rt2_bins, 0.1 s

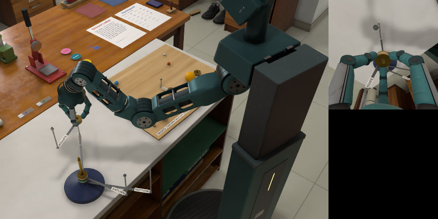R 386 459 211, 0 -1 -100, -86 -51 0, 30, tips 0 -24 152, 20 11 152, -20 12 152. Base. Camera -575 757 1167, 59 -42 -69, -57 -82 2

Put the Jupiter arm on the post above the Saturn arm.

0 111 137 127 127 129 139 229 128 128 128 128 128 128 128 128 128 128 128 128
